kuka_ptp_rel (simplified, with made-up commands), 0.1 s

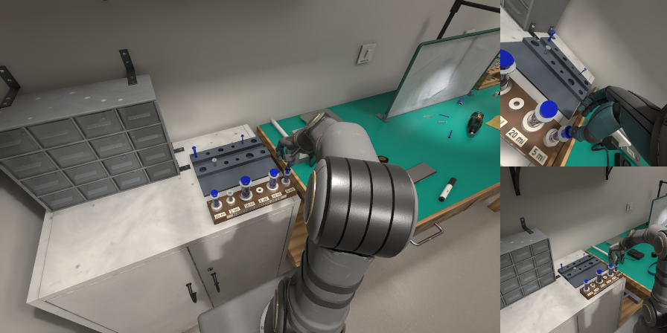R joints 31 1 -5 118 38 35 -62, 431 -180 101, 0 0 -100, 100 -1 0, 28, tips 12 19 104, 20 60 105, 6 60 105. Torso joints 538. Base. Head -24 46. Camera 12 126 603, 63 -28 -72, -41 -91 0

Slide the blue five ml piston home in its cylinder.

PTP_REL {A1 0.00, A2 0.15, A3 0.00, A4 0.23, A5 0.37, A6 -0.28, A7 -0.44}
